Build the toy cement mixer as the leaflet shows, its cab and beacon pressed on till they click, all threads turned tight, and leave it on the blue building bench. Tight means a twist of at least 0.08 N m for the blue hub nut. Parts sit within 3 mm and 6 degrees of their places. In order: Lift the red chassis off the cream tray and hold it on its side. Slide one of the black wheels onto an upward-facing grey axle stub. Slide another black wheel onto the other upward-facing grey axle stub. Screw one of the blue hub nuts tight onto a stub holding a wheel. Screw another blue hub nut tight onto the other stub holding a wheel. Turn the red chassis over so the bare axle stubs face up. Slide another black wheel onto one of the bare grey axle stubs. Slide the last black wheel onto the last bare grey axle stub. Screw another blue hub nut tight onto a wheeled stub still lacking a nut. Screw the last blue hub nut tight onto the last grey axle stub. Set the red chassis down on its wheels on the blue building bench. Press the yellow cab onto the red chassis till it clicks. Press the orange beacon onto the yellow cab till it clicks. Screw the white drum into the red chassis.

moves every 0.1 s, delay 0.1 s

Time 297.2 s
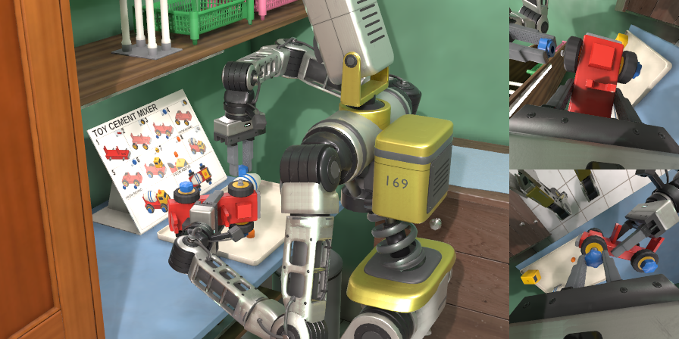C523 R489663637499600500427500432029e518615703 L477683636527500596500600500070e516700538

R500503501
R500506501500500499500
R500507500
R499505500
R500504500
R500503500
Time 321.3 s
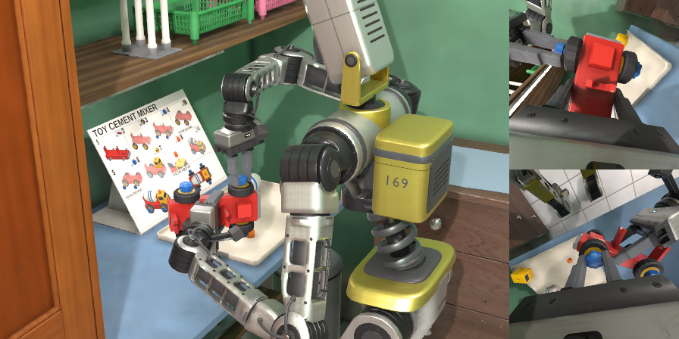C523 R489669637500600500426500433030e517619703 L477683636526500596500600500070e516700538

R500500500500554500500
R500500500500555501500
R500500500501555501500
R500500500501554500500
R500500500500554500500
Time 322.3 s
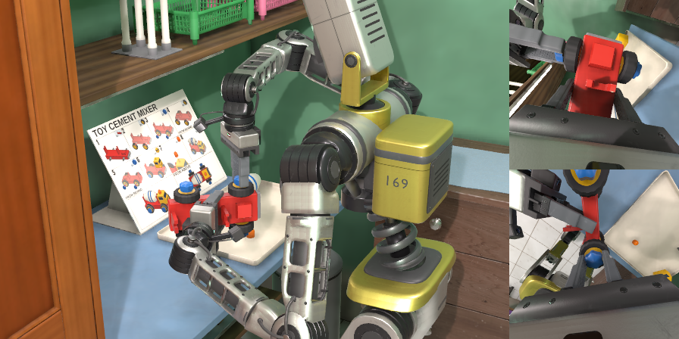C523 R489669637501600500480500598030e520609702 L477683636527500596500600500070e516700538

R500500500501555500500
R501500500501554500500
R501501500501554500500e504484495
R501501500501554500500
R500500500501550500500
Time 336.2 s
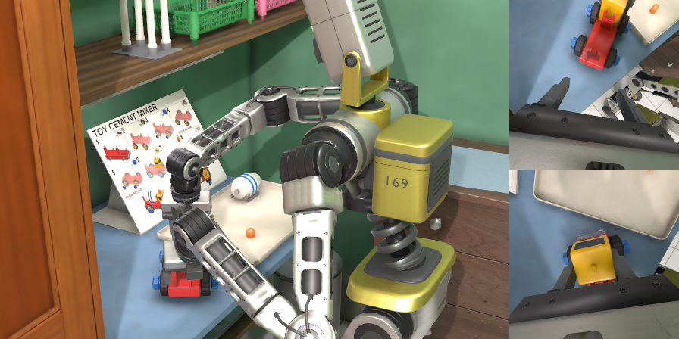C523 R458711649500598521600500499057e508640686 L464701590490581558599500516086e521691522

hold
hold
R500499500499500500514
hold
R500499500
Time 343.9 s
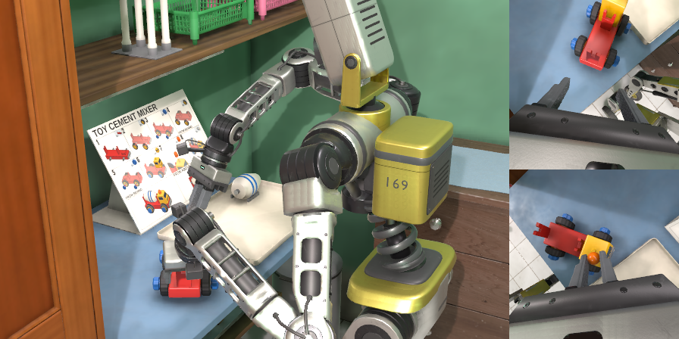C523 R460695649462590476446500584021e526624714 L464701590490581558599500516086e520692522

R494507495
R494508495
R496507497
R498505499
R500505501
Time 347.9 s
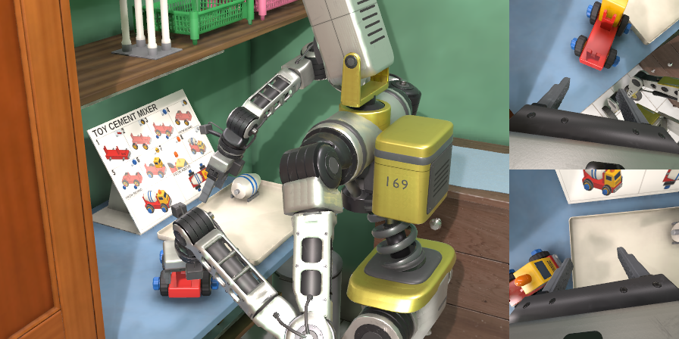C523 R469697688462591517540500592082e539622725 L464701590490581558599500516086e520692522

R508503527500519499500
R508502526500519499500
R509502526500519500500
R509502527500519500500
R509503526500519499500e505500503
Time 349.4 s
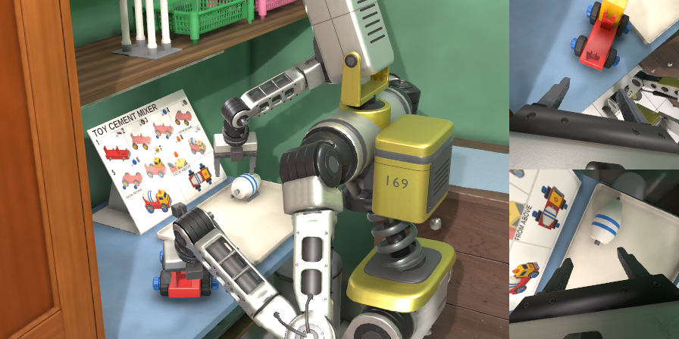C523 R483702729496592539600500510082e549626731 L464701590490581558599500516086e520691522

R509508523500518500500
R509510522500519500500e497503499
R508511521499519500500e497505499
R507512520499518500500e497508499
R507514517500517500500
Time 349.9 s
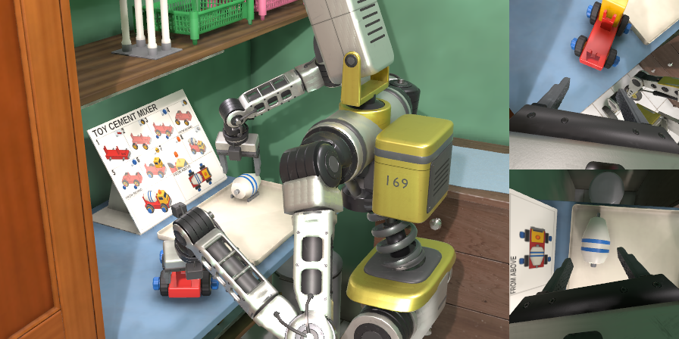C523 R487706741509593537597500475082e549629731 L464701590490581558599500516086e521691522

R504515511500516500500
R502513505500513500500
R501510501500509500500
R501507500500505500500
hold
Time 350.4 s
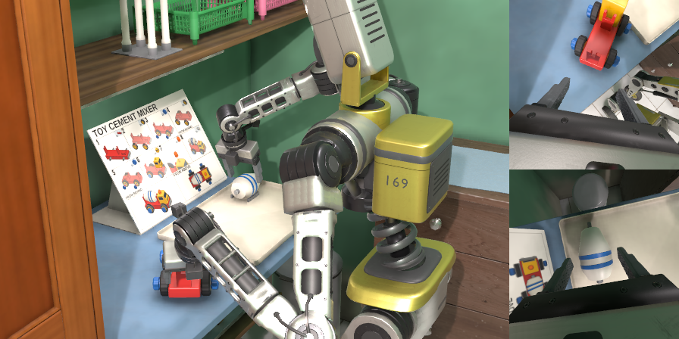C523 R490713747519593533587500451082e546634729 L464701590490581558599500516086e521691522

hold
hold
R500505500
R500510500
R500515500
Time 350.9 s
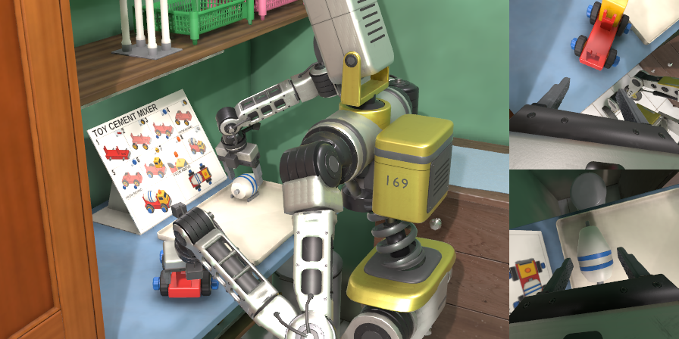C523 R490716747519593532586500449082e545635729 L464701590490581558599500516086e521691522

R499515500
R499512500
R500508499
hold
hold
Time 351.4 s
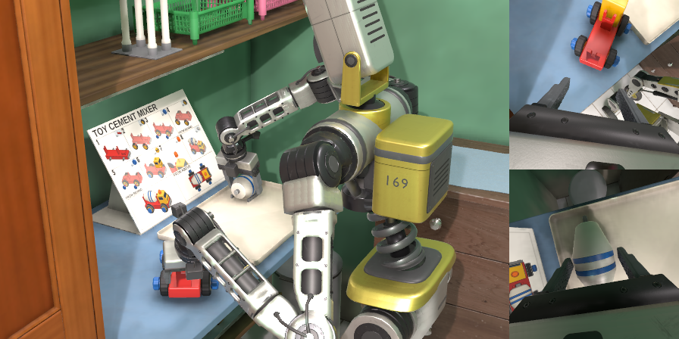C523 R490722746519593532586500449082e544638728 L464701590490581558599500516086e521691522

hold
R500500500500500500460
R500500500500500500460
R500500500500500500460
R500500500500500500490
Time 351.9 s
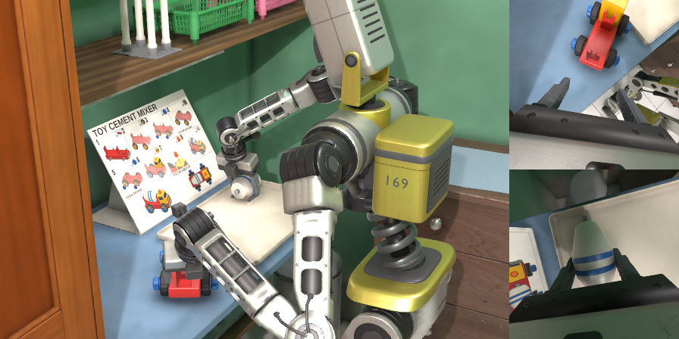C523 R490722746519593532586500449064e544639728 L464701590490581558599500516086e521691522

R500496500500500500490
R500489500500500500490
R499482498500497500500
R497478493500492500500
R495479487500488500500
R494482483500484500500
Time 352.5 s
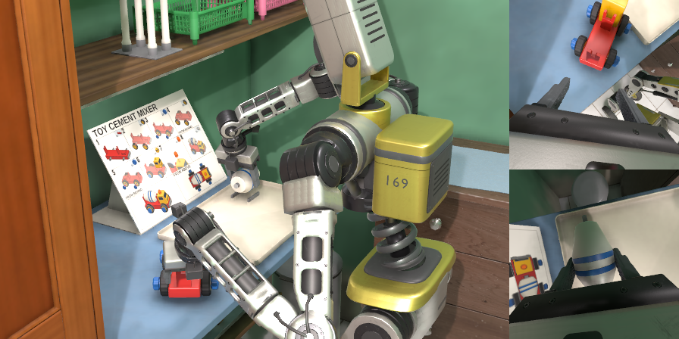C523 R489715745517593533589500454064e546635729 L464701590490581558599500516086e521691522

R493486481500481500500
R493488481500481500500
R493488481500481500500e503490501
R493488481500481500500e501488500
R493488480500481500500
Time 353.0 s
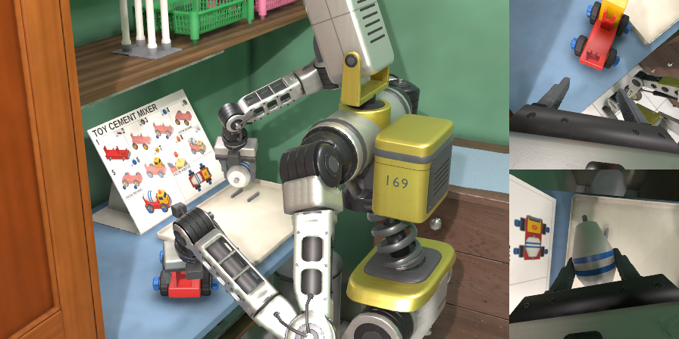C523 R486707735505593537599500486064e548630730 L464701590490581558599500516086e521691522

R492488480499481500500
R492488480499481500500
R493488480500481500500
R493488480500481500500
R493487480500481500500
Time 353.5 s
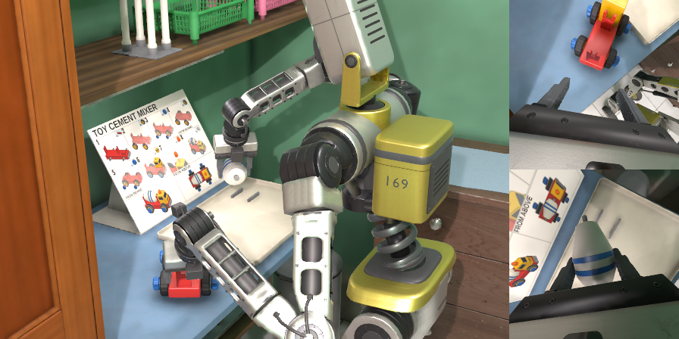C523 R482701725492593537598500521064e549625730 L464701590490581558599500516086e520692522

R493488479500481500500
R493488479500481500500
R493488479500481500500
R493488479500481500500
R493488479499481500500e499491498
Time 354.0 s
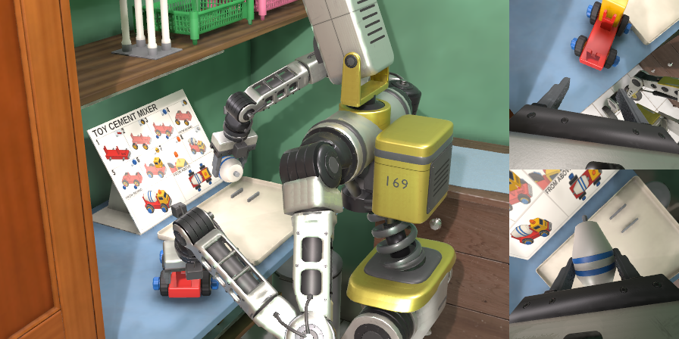C523 R478694713479593531582500557064e549621730 L464701590490581558599500516086e520692522

R493488479499481500500
R493490479500481500500
R493491478500481500500
R495494483500485500500
R498497491
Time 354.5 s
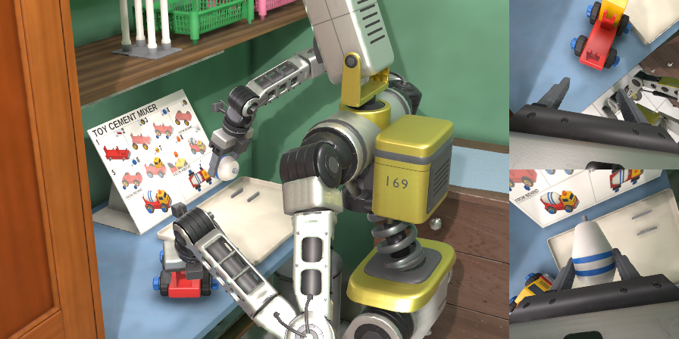C523 R474688702470593522560500580064e548619729 L464701590490581558599500516086e520692522

hold
hold
hold
R497499491500492500500
R495497481500484500500
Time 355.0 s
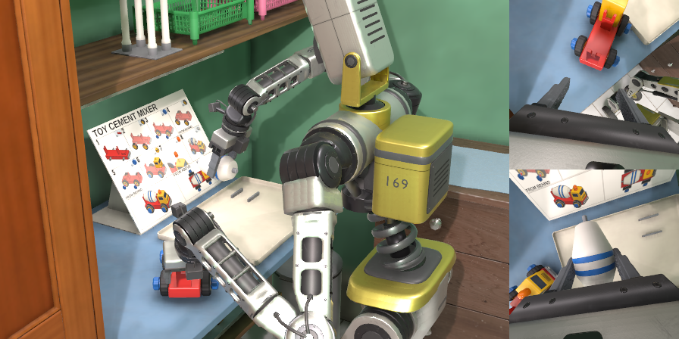C523 R473688700469593520554500584064e548618729 L464701590490581558599500516086e520692522

R493497475500481500500
R493499475500481500500
R493500476499481500500e493497496
R494500475499480501500e493498496
R494499476500481501500
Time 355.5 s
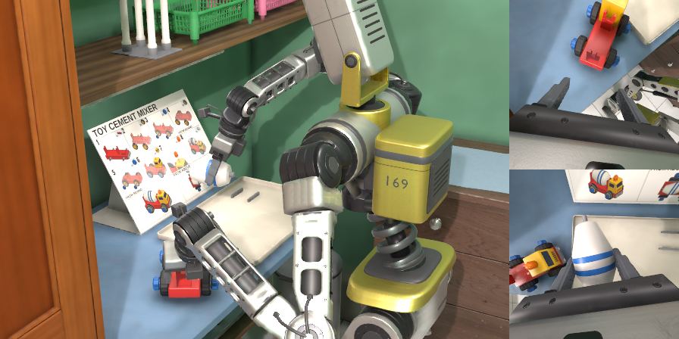C523 R470687687464593508522500598064e544618727 L464701590490581558599500516086e520691522

R494500475500481500500
R493500475500481500500
R494500475500481500500
R495500475500481500500
R494500475499481500500
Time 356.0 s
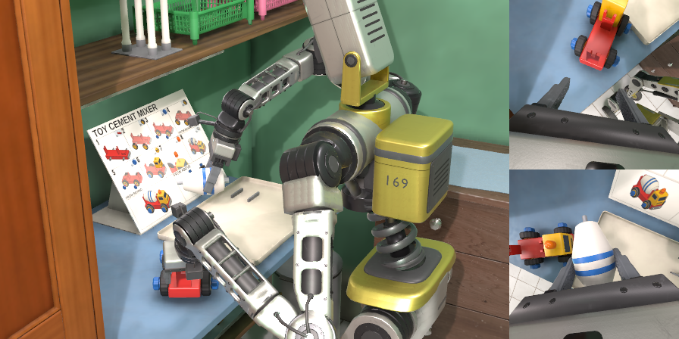C523 R466687674463593495486500599064e539619724 L464701590490581558599500516086e521691522

R494500476499481500500
R495500476500481500500
R495499475500481500500
R495499475500481500500
R495500476500481500500
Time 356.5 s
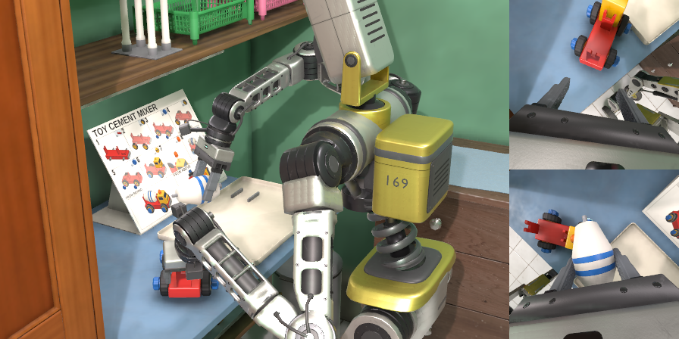C523 R463687660468593482453501588064e533621720 L464701590490581558599500516086e521691522

R495500476500481501500
R495500475500481501500
R495500476500481500500
R495500476499481500500
R495500476499481500500
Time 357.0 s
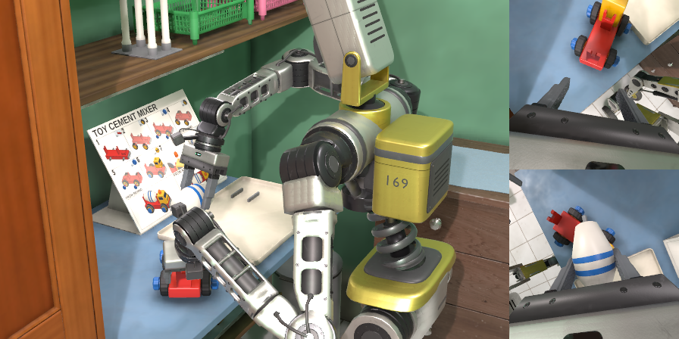C523 R461687647476593472425500566064e525624714 L464701590490581558599500516086e521691522

R496500476500481500500
R496500476500481500500
R496500477500481500500
R496502479500481500500
R497505482500481500500
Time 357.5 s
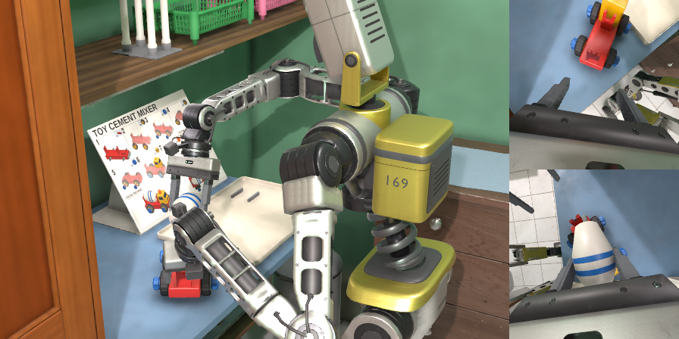C523 R458687635487593465407501536064e517628705 L464701590490581558599500516086e521691522

R498508485500481501500
R499512491500483501500
R500514496500485500500
R501512499500489500500
R501509500500493500500
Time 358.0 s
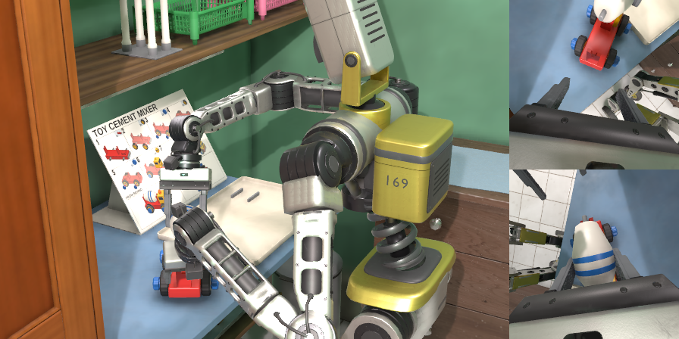C523 R457693629499593462400501505064e513634698 L464701590490581558599500516086e521691522

hold
R500501500500499500500
hold
hold
R500503497
R500506493
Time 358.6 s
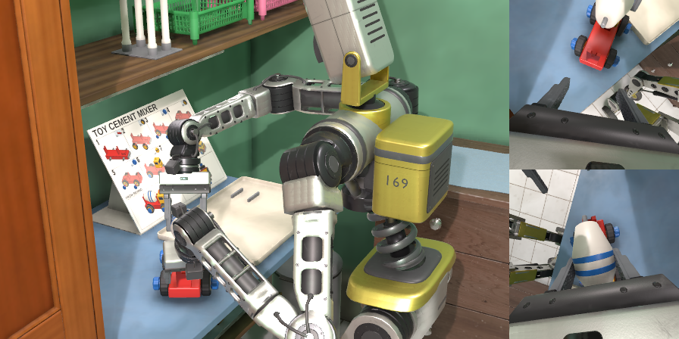C523 R458694629500593462400500501064e512636697 L464701590490581558599500516086e521691522

R500511490
R500513489
R501514491
R500512495
R500510498
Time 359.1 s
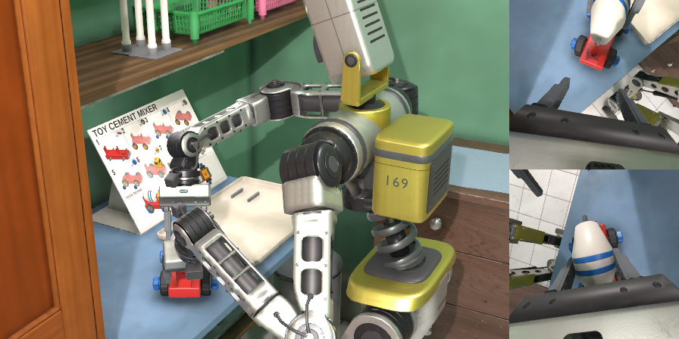C523 R458701625500593462400501501064e511639693 L464701590490581558599500516086e521691522

R500507500
R500506501
R500507500
R500508500
R500509500
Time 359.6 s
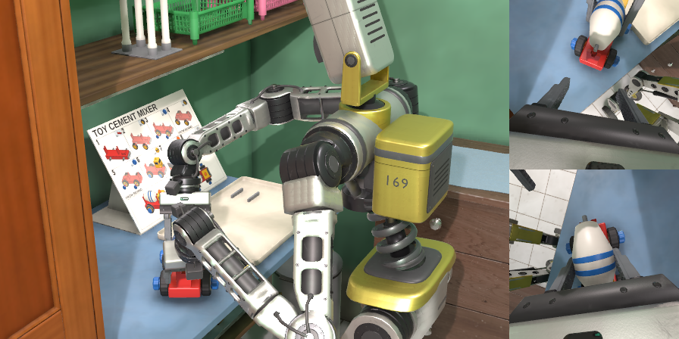C523 R458705624500593462400500501064e511641692 L464701590490581558599500516086e521691522

R500510500
R500510500
R500509500501500500500
R500508500e499499498
R500506500
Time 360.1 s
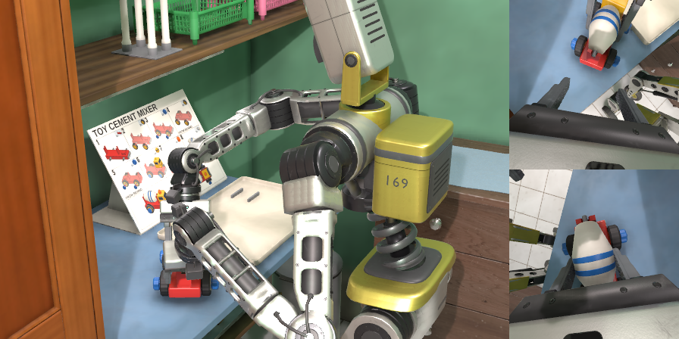C523 R458710624500593463400500501064e511644692 L464701590490581558599500516086e521691522

R500503500
hold
hold
R500501500
R500501500500500500515
hold
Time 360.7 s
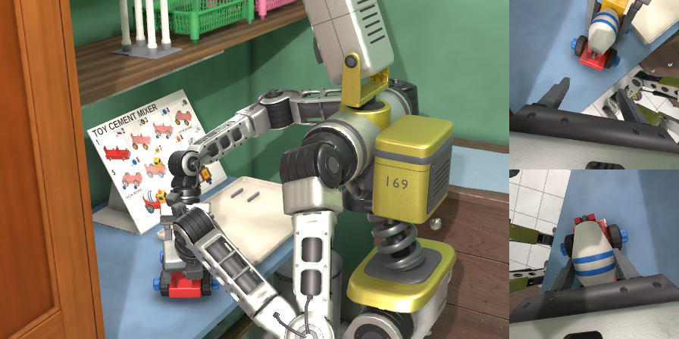C523 R458711624500593463400500501064e510644691 L464701590490581558599500516086e520692522

hold
hold
R500498500
R500490500
R501480501
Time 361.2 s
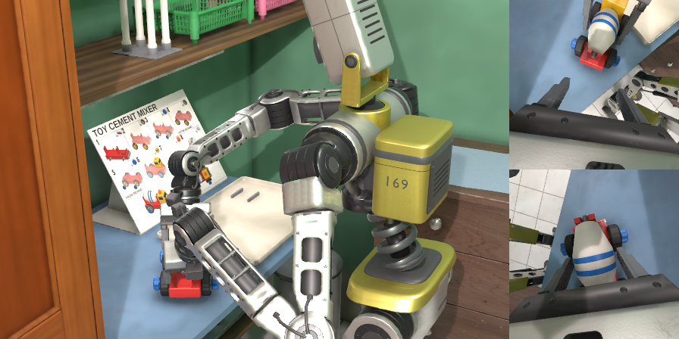C523 R458711624500593463400500501079e511644691 L464701590490581558599500516086e520692522

R502470502
R506464504
R511461508
R515462511
R517467511
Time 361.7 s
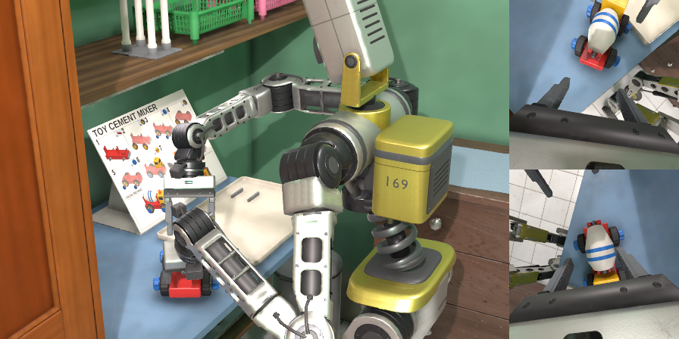C523 R461693627500593463400500501079e512635696 L464701590490581558599500516086e520692522

R515473510
R511481508
R507488505
R504494502
hold
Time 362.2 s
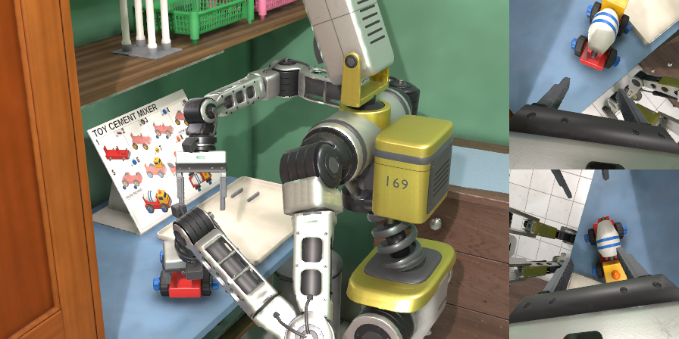C523 R467682631500593463400500501079e517628704 L464701590490581558599500516086e520692522

hold
hold
hold
hold
hold
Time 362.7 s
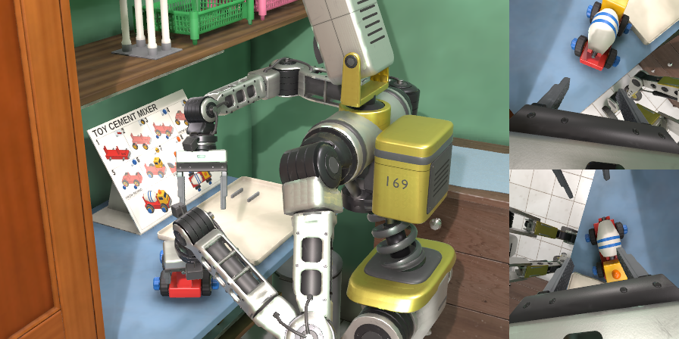C523 R468682631500593463400500501079e517627704 L464701590490581558599500516086e520692522

hold
hold
hold
hold
hold
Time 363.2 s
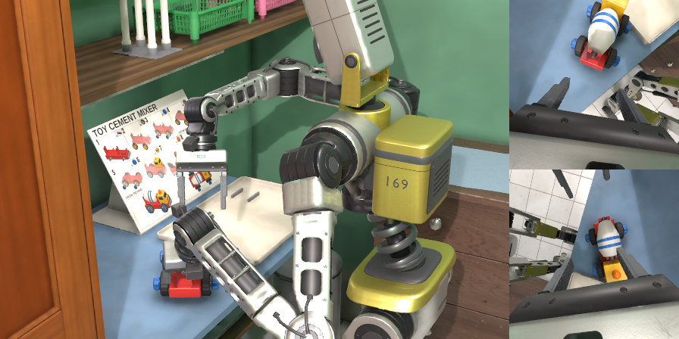C523 R468682631500593463400500501079e517627704 L464701590490581558599500516086e520692522

done
